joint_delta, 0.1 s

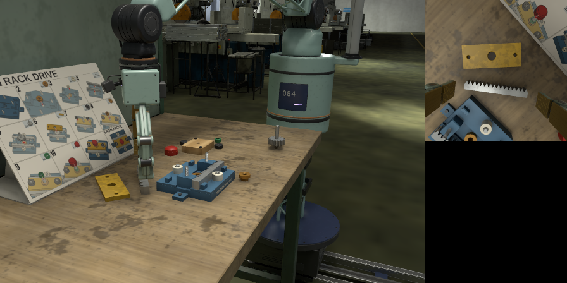R joints 8 70 53 0 57 43, 1065 -154 48, 0 0 -100, -78 -62 0, 170. Torso joints 235. Base. Camera 1848 388 401, -87 -39 -30, -41 91 1

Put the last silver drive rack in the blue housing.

R500507498500496501500 B500500500
